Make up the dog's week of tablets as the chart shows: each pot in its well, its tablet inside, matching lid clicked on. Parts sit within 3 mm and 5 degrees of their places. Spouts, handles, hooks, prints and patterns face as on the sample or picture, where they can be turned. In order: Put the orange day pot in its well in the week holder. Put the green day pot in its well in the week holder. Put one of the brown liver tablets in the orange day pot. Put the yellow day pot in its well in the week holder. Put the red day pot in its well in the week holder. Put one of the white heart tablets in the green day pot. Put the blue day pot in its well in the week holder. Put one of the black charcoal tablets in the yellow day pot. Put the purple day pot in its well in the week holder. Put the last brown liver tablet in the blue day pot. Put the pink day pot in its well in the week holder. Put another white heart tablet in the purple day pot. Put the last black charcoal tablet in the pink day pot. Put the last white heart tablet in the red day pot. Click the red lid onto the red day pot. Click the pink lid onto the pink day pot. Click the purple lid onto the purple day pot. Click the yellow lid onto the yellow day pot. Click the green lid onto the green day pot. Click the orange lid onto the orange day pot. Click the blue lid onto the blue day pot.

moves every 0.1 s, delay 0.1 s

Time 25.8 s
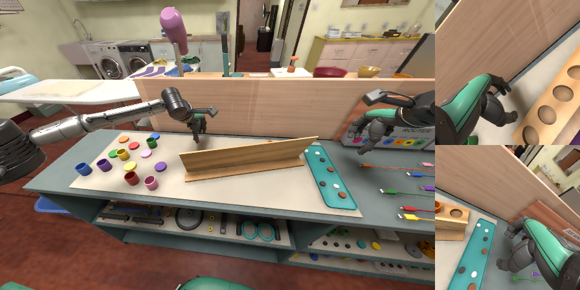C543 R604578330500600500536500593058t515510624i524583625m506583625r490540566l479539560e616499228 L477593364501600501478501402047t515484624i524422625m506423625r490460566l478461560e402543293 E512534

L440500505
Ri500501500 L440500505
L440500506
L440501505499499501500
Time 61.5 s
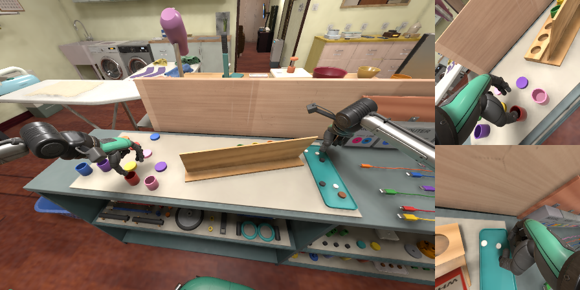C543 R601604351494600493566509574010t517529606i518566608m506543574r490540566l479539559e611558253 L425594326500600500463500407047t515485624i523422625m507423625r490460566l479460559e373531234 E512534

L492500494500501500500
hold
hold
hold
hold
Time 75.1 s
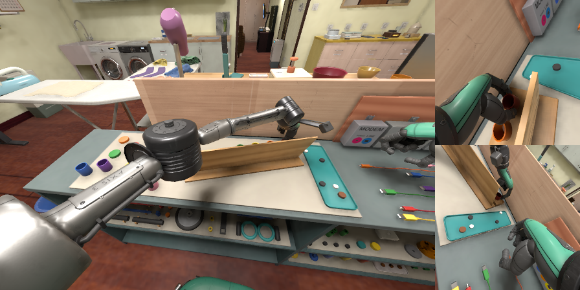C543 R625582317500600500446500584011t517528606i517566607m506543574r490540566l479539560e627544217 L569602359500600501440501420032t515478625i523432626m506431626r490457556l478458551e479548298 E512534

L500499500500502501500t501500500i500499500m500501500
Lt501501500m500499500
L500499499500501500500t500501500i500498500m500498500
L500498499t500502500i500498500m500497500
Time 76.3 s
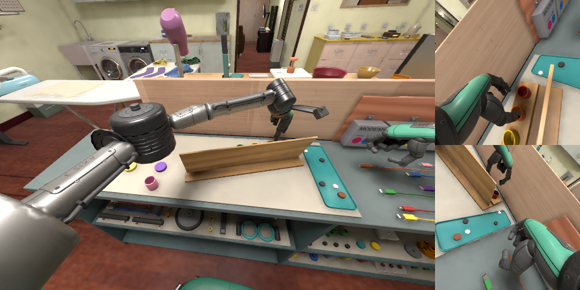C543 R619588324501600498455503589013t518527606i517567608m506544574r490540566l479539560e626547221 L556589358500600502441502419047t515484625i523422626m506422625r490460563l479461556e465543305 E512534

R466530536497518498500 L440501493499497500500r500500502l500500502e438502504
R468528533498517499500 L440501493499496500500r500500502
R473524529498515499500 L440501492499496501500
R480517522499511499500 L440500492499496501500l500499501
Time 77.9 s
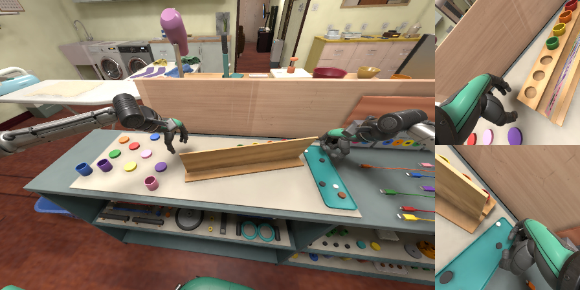C543 R601604343501600491485509599013t518527606i517567608m506544574r490540566l479539560e618557240 L459590346500600501460501408047t515484625i524422626m506422625r490460566l479461559e384539273 E512534

L441500493500497501500
L441499492500496501500
L440500492499496500500
L440500492499496500500
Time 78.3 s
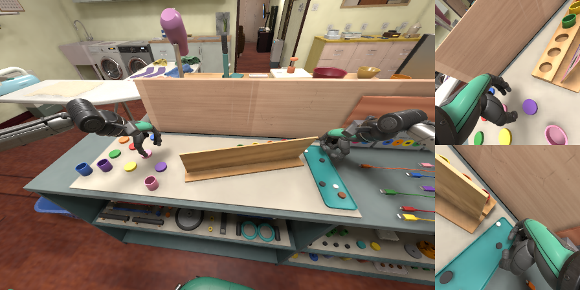C543 R601604343501600491485509599013t518527606i517567608m506544574r490540566l479539560e618557240 L436590343500600501465501406047t515484625i524422626m506422625r490460566l479461559e375536255 E512534

L441500493500496500500
L441500493500496500500e496496468
L441500492500496500500e498498472
L441500492500496501500e499499476
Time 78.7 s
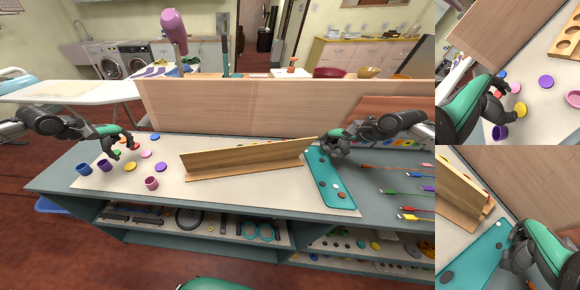C543 R601604343501600491485509599013t518527606i517567608m506544574r490540566l479539560e618557240 L411590340500600501470501405047t515484625i524422626m506422625r490460566l479461559e373532241 E512534

L441500492499496501500
L441500492499496500500
L441501492500496500500
L446502492500497501500
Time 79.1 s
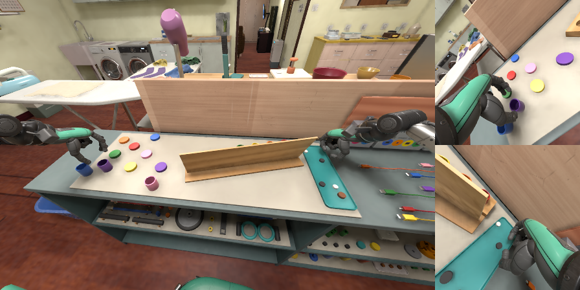C543 R601604343501600491486509599013t518527606i517567608m506544574r490540566l479539560e618558240 L388590337500600500475500403047t515484625i524422626m506422625r490460566l479461559e373532232 E512534

L453504493500497501500
L467507495
L481509498500498500500
L493507499
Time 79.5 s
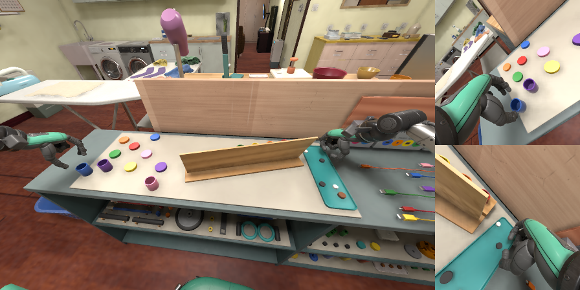C543 R601604343501600491485509599013t518527606i517567608m506544574r490540566l479539560e618558240 L371593335500600500479500402047t515484625i524422626m506422625r490460566l479461559e373532230 E512534

L498503500
hold
hold
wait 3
R499506500 L500506501
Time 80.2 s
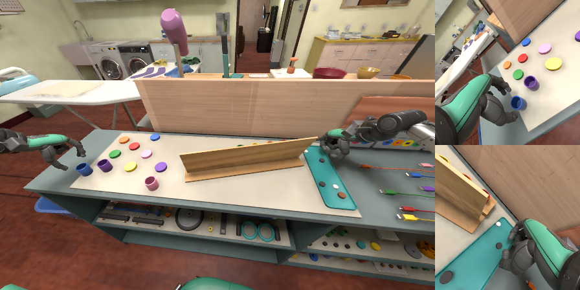C543 R601604343501600491486509599013t518527606i517567608m506544574r490540566l479539560e618558240 L370594335500600500479500402047t515484625i524422626m506422625r490460566l479461559e373532230 E512534

R499513500500501500500 L501513502
R498520500 L501520502
R498522501t500503500i500497500 L500522502t500497500i500504500m500503500
R499519501t500505500i500495500 L500519501t500494500i500506500m500505500
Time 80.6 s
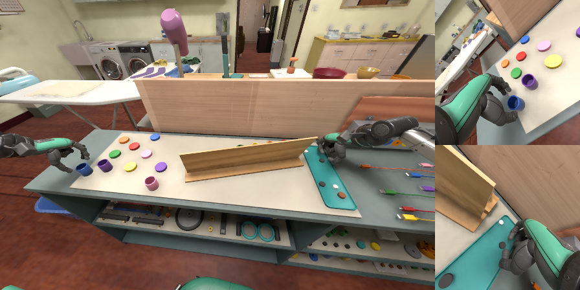C543 R601610343501600491486509599013t518527606i517567608m506544574r490540566l479539560e618559240 L370600336500600500479500402047t515484625i524422626m506422625r490460566l479461559e373532232 E512534

R500513500 L500513500i500507500m500505500
R501506500i501495500 L500506499t500495500i500507500m500505500
Ri501495500 Lt500495500i500507500m500505500
Rt500501500i501495500 Lt500498499i500502499m500505500
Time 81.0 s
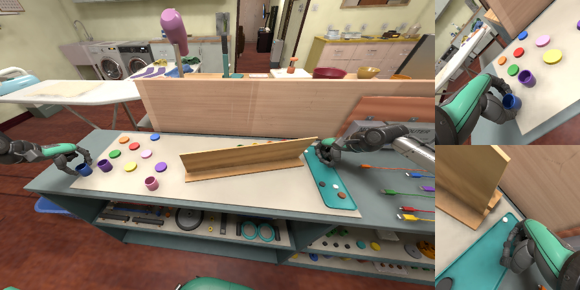C543 R601615343501600491486509599005t518532606i518561608m506544574r490540566l479539560e617561240 L370604336500600500480500402035t515479625i524429626m506428625r490460566l479461559e373533233 E512534

Rt500499499i500499499 L500500500i500504499m500501500
Rt500502498i500498498m500500498r500500499l500500498 Lt501493499i499505499m500501499r500500499
Rt501505497i501496497m500500497r500500497l501500497 L500498500t501488498i499507499m500503499r500500497l500500498
Rm500500497 L501491500t501485497i499507498m500505498l501500497e500503498
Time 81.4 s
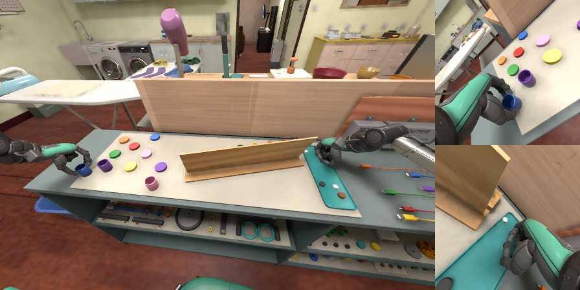C543 R601615343501600491486509599005t517532606i518560607m506544573r490540565l479539559e617561240 L370604336500600500480500402033t515479625i524431626m506430625r490460566l479461559e373533233 E512534

Rt501506498i501494498m500500497r500500497l501501497 L504482501i499508498r500500497
Ri501493497m500500497r500500497 L513469502r500500497l501499497
Rm500500497l500500498 L522459503r500500497
Rm500500497r500500497l500500498 L532457504r500500497l500500498
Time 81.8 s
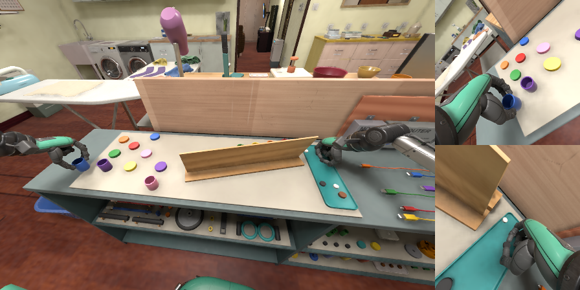C543 R601614343501600491486509599004t518532606i519560608m506544569r490540561l479540555e617561240 L373595336500600500480500402032t515477624i524431626m506430625r490460562l479460556e373532231 E512534

L538461505r500500497l500500498
Rm500500497r500501497l500501498 L545472506
L551483507r500499497l500499498
Rm500500497l500501498 L555493508e499504514
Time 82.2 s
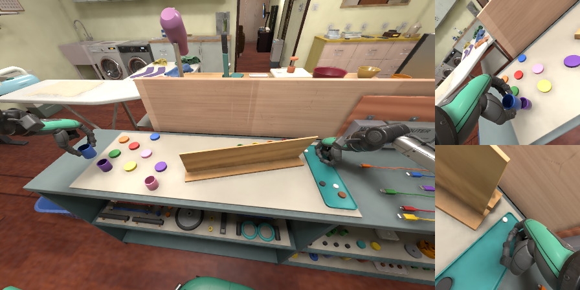C543 R601614343501600491486509599004t518532606i519560608m506544566r491541558l479540553e617561240 L389581338499600500480500402032t515477624i524431626m506430625r490460559l479460553e373531231 E512534

Rm500501498r499501498 L557498508
L557499508r499499499l500499499
L557501507500501499500
L557501507
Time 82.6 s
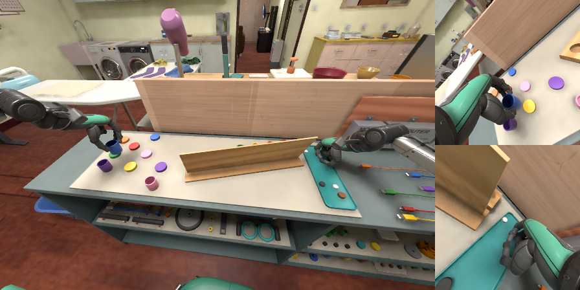C543 R601615343501600491486509599005t518532606i519560608m506545564r490542556l478541551e617561240 L412581341499600500480500402032t515477624i524431626m506430625r490459557l478459552e373532239 E512534

L557501507r500498499
L557500507
L556500507
L556501507
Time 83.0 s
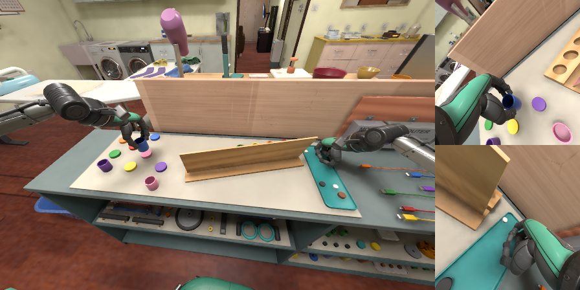C543 R601615343501600491486509599005t518532606i519560608m506545563r490542556l478541551e617561240 L435581344500600500479500402032t515477624i524431626m506430625r490457556l478458551e375534252 E512534

L557501506
L557500506
L557500507e526507545
L556500507e530505544
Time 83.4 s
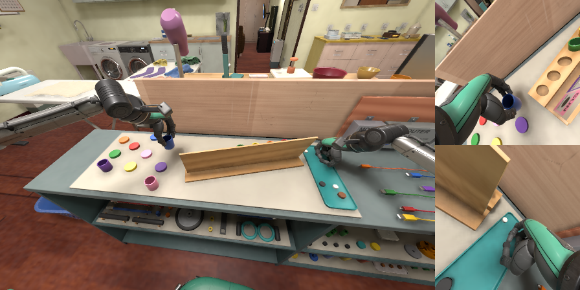C543 R601615343501600491486509599005t518532606i519560608m506545563r490542556l478541551e617561240 L458581346500600500479500402032t515477624i524431626m506430625r490457556l478458551e382539270 E512534

L556500507e535505543
L556502506t502487497l500500499e538506540
L556503506e541506537
L554509506e542507533
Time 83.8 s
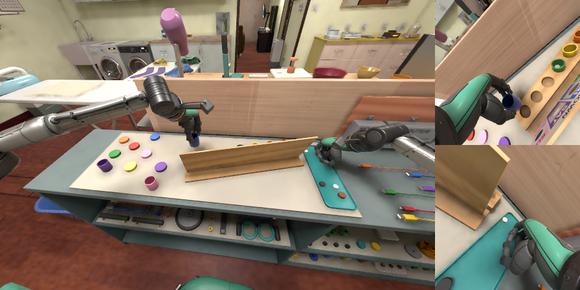C543 R601615343501600491486509599005t518532606i519560608m506545563r490542556l478541551e617561240 L480582349500600500479500402032t515477624i524431626m506430625r490457556l478458551e395541287 E512534

L552516506e542509528
L544523505e537511521
L534525504
L521522502
